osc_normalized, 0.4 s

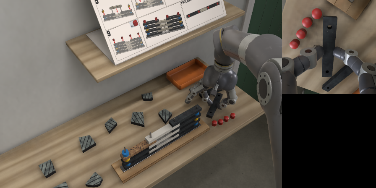R 731 -98 47, 1 2 -100, 62 78 2, 15, tips 0 -21 175, 30 95 176, 0 17 178, -30 103 174. Base. Camera 64 249 847, 69 -7 -72, -17 -98 -6

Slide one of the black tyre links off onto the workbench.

[0.004, -0.006, -0.123, -0.008, 0.009, 0.012, 1.00, 0.000, 0.000, 0.000, 0.000, 0.000, 0.000, 0.000, 0.000, 0.000, 0.000, 0.000, 0.000, 0.000, 0.000, 0.000]
